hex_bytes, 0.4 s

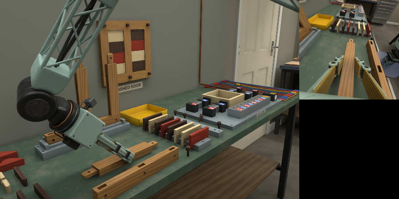R -101 393 737, 51 71 49, 69 0 -72, 43. Base. Camera 412, -1 28 96, 100 3 0

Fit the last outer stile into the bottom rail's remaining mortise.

A307805608A87B0922CE0800800800
